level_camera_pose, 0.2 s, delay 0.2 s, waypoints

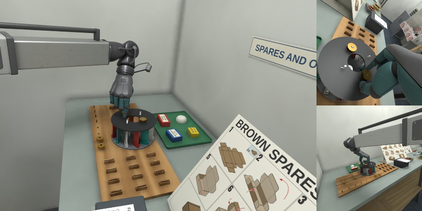R -90 376 706, -1 100 0, -2 0 -100, 16, tips 15 23 122, 15 72 123, 6 36 86, -8 32 78, -19 32 70. Base. Camera 1335, 4 43 90, 100 -9 0
R478594427499600500498500400016t500500500i500500500m500500500r500500500l500500500 B500500500

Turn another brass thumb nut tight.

R478594427500600500522500402015i500499500r500499499l501500500
